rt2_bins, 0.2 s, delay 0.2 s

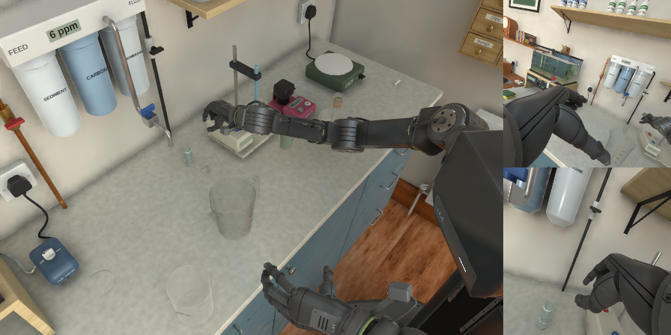R 640 -444 185, 53 -18 -83, 38 -82 43, 11, tips 13 22 104, 13 56 106, 5 37 62, -8 34 56, -18 33 50. L 463 106 358, 10 -89 -45, -99 -3 -16, 81, tips 13 10 103, 18 -89 104, 3 -89 105, -11 -90 102, -24 -88 86. Camera 550 381 923, -3 -66 -75, -100 5 0

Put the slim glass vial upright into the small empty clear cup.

0 137 116 119 140 134 141 255 128 132 126 129 124 126 128 128 128 128 128 127 128 128 127 128 128 128 128 128 128 0 128 128 128 128 128 128 128 128 128 128 128 128 128 128 128
